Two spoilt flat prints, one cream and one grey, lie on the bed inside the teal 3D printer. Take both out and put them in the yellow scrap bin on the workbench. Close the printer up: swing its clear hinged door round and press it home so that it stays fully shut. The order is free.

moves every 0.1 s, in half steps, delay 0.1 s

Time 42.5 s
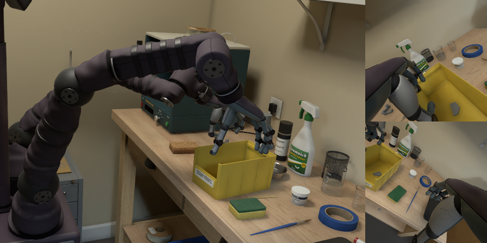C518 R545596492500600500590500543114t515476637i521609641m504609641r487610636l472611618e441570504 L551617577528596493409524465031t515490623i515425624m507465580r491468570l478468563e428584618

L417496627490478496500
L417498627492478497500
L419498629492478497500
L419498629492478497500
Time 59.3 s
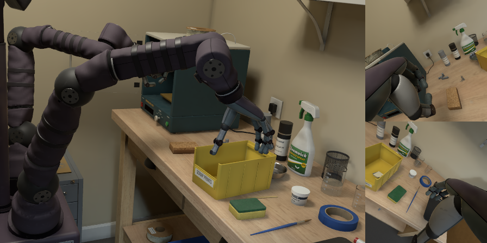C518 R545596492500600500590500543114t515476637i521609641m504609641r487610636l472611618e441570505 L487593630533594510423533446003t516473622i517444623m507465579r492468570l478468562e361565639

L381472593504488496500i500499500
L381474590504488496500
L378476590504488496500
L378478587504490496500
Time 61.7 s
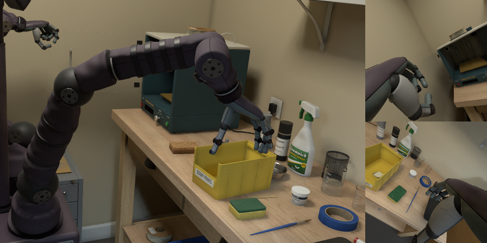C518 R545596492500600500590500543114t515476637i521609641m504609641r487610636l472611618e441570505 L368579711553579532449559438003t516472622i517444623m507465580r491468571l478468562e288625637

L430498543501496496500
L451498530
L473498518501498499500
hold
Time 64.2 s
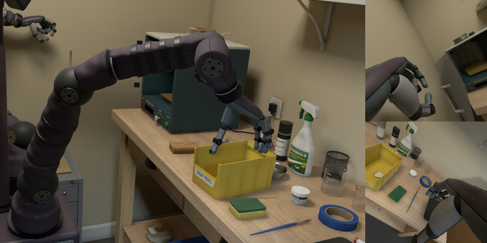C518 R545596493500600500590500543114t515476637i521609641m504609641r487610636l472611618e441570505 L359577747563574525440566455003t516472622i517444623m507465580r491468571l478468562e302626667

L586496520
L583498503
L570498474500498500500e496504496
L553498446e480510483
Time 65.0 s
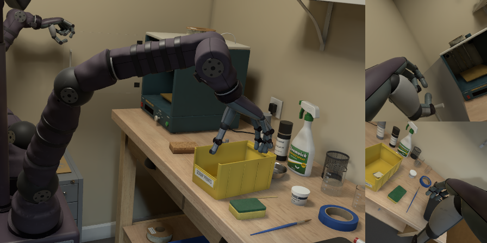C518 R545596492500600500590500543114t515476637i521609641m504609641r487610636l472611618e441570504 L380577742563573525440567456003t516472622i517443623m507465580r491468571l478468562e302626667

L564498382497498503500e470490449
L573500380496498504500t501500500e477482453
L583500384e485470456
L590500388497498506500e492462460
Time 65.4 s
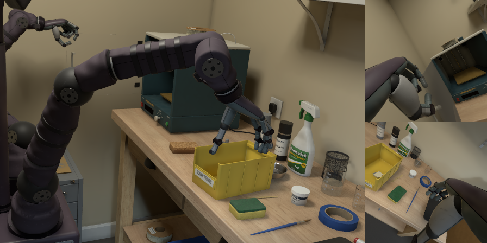C518 R545596492500600500590500543114t515476637i521609641m504609641r487610636l472611618e441570504 L389577724562575524439565454003t516472622i517443623m507465580r491468571l478468562e297624659

L599500396e502450465
L606500400496498504500e510442470
L612500409
L617500417496498504500
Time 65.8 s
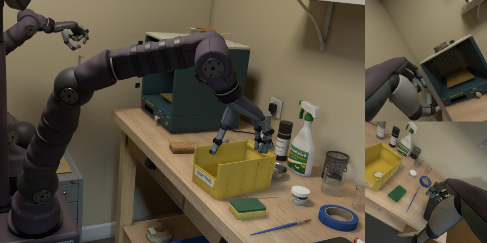C518 R545596492500600500590500543114t515476637i521609641m504609641r487610636l472611618e441570505 L405577707559577524438563453003t517472622i517444623m507465580r491468571l478468562e297617652

L624500424
L628500431497498506500e550412485
L631500440
L634500446497498503500
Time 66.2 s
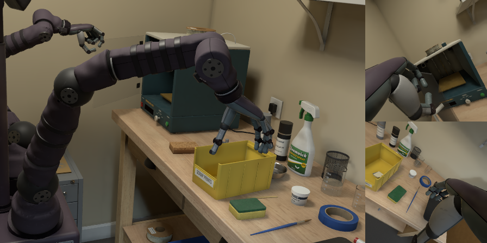C518 R545596492500600500590500543114t515476637i521609641m504609641r487610636l472611618e441570505 L424577694557579523437560450003t517472622i517444623m507465580r491468571l478468562e302604648

L636500457497498503500
L639500466497498503500
L640500475497498503500e603412497
L643500484497498503500e613420499
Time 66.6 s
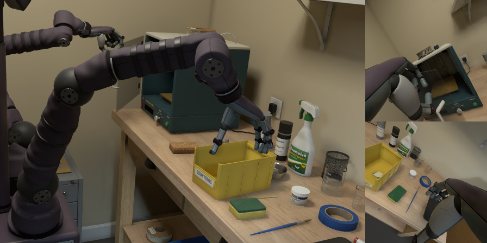C518 R545596492500600500590500543114t515476637i521609641m504609641r487610636l472611618e441570505 L446577687555581523436558449003t517472622i517444623m507465580r491468571l478468562e315588647

L644500494497498503500
L640500504497498503500
L629498512
L611498517499498501500
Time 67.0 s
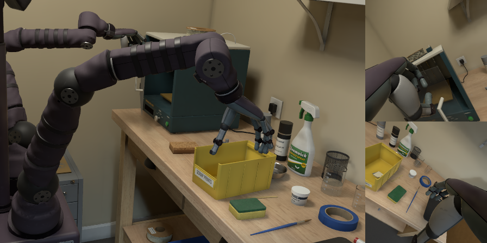C518 R545596492500600500590500543114t515476637i521609641m504609641r487610636l472611618e441570505 L469577685552582522436555447003t517472622i517444623m507465580r491468571l478468562e334576646

L592498520
L575498520497498500500
L556498515
L539498512
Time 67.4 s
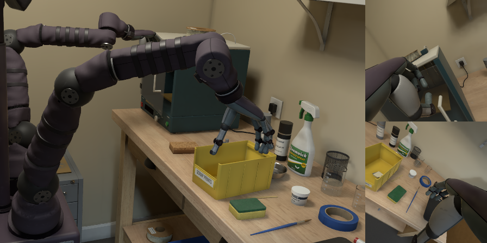C518 R545596492500600500590500543114t515476637i521609641m504609641r487610636l472611618e441570505 L485577688551583521435553446003t517472622i517444623m507465580r491468571l478468562e350569645

L522498509
hold
L501498501
hold
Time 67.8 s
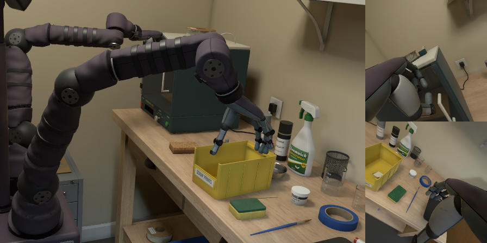C518 R545596492500600500590500543114t515476637i521609641m504609641r487610636l472611618e441570505 L491577690551583521436553445003t517472622i517444623m507465580r491468571l478468562e356568645

hold
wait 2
L494498500
hold
hold
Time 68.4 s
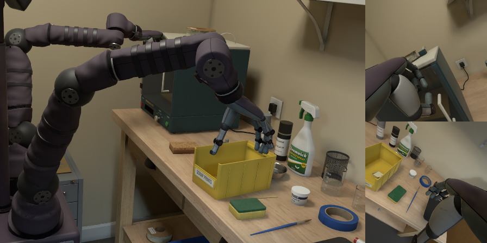C518 R545596492500600500590500543114t515476637i521609641m504609641r487610636l472611618e441570505 L491577690551583521436553445003t517472622i517444623m507465580r491468571l478468562e356568644

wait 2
L499498501
L503498503
L507498504
L508498506
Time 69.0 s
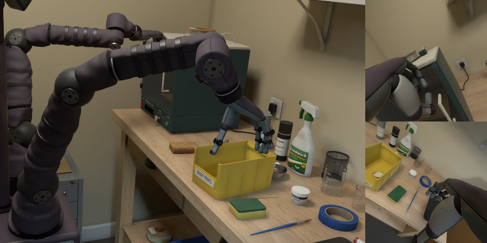C518 R545596492500600500590500543114t515476637i521609641m504609641r487610636l472611618e441570505 L491577690551583521436553445003t517472622i517444623m507465580r491468571l478468562e356568645

L511498506
L511498506
L511498506
L497500500
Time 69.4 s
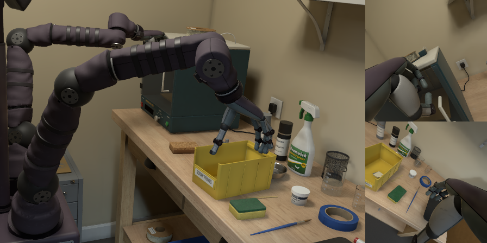C518 R545596492500600500590500543114t515476637i521609641m504609641r487610636l472611618e441570505 L493576691552583521436554445002t517472622i517446622m507465579r491468571l478468562e358568644

Li499496502
hold
Li499496502
hold
hold
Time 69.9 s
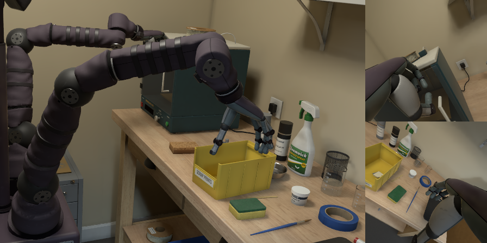C518 R545596492500600500590500543114t515476637i521609641m504609641r487610636l472611618e441570505 L493577691552583521436554445002t517472622i516445623m507465580r491468571l478468562e358568644

L480500491t499506500i499491501
L461500482t498516502i498477500
L430498468t499518510i498465516
L407498456t499524517i500479516
L392498452t502517514i501493510
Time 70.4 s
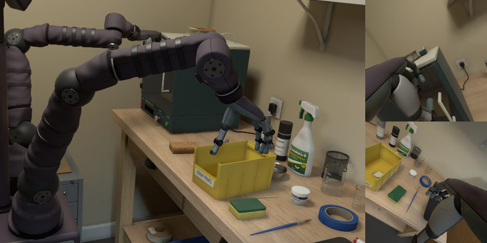C518 R546596492500600500590500543114t515476637i521609641m504609641r487610636l472611618e442570505 L488577688552583521436554445029t515487626i514421629m507465580r491468571l478468562e353569645

L389498449t501510506i501500503
L403500455t499504501
L423500463t500503500
L451500478t500502500
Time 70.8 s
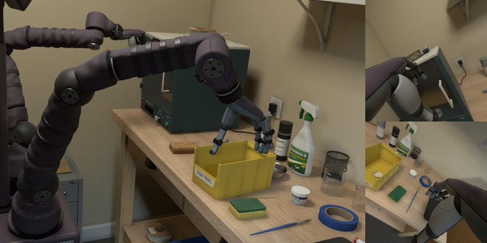C518 R545596492500600500590500543114t515476637i521609641m504609641r487610636l472611618e442570505 L472577680552583521436554445051t516504640i515411641m507465580r491468571l478468562e336574645

L473500490500500503500t500501500
Lt499500500
hold
hold
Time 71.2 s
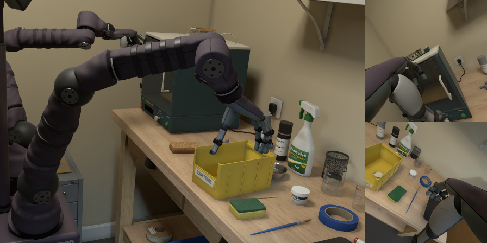C518 R545596492500600500590500543114t515476637i521609641m504609641r487610636l472611618e442570505 L466577678551583521436554445053t515506640i515411641m507465580r491468571l478468562e331577645

hold
hold
hold
hold
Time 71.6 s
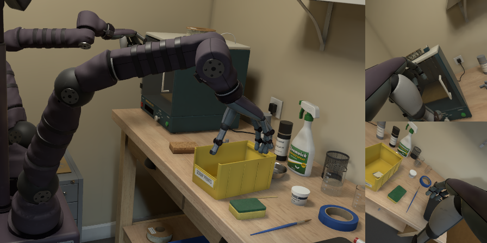C518 R545596492500600500590500543114t515476637i521609641m504609641r487610636l472611618e441570505 L465577678551583521436553445053t515506640i515411641m507465580r491468571l478468562e331577645

hold
hold
hold
hold
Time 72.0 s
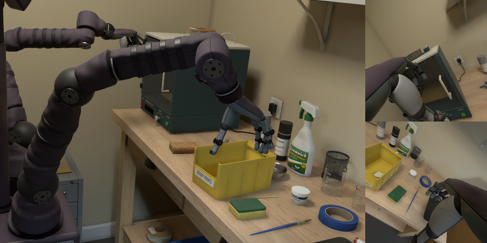C518 R545596492500600500590500543114t515476637i521609641m504609641r487610636l472611618e441570505 L465577678551583521436553445053t515506640i515411641m507465580r491468571l478468562e331577645

done
